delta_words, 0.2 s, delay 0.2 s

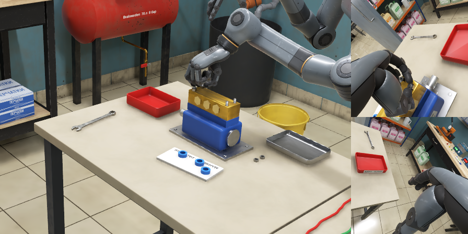R 207 525 1914, 0 100 0, -100 0 3, 96, tips 17 -13 122, 29 106 123, 6 107 125, -18 107 121. L 112 645 1575, 1 100 1, 97 -1 24, 0, tips 14 -34 107, 25 -57 109, 6 -44 68, -13 -40 60. Base. Camera 787, 2 43 90, 100 -5 0

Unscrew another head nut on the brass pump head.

R right 0 L right 1 ccw 3 open 10t501506500i500492500m500500502r500500502 B500500500
